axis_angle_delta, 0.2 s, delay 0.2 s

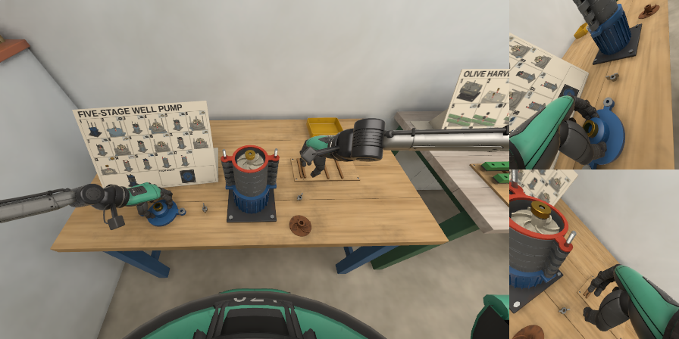R 450 -161 188, 0 -1 -100, 96 28 0, 27, tips 15 26 124, 23 67 125, 6 68 125, -10 40 67, -22 39 60. L 396 319 30, -1 0 -100, -72 70 0, 41, tips 15 -19 124, 24 -74 125, 6 -76 125, -10 -40 65, -21 -39 58. Base. Head 0 49. Camera 98 0 621, 62 0 -78, 0 -100 0

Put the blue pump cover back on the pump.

right position: 0.1 -0.1 -9.1; rotation: 0.01 0.01 1.00 32.3; gripper: 2.7; thumb: 0.0 0.0 0.0; index: 0.1 0.0 0.0; middle: 0.0 0.0 0.0; ring: 0.0 0.0 0.0; little: 0.1 0.0 0.0
left position: 0.0 0.0 0.0; gripper: 2.5; thumb: 0.1 -2.1 -0.5; index: -0.1 1.1 -0.2; middle: 0.0 1.3 -0.3; ring: 0.0 0.0 -0.4; little: 0.1 0.0 -0.4
base: 0.0 0.0 0.0
